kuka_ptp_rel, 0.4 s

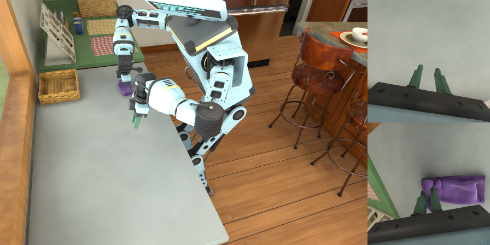R joints 120 34 -117 115 -103 93 -100, 422 -238 831, 2 -46 -89, -5 89 -46, 10. L joints 112 62 -85 127 76 -86 64, 454 265 940, 26 -1 -97, 3 100 0, 30. Torso joints 410. Base. Camera 596 1180 1741, -28 -70 -65, -94 33 5

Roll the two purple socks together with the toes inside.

R: PTP_REL {A1 0.74, A2 -2.56, A3 -0.27, A4 -0.60, A5 1.20, A6 3.43, A7 1.51}
R: GRIP(5.4)
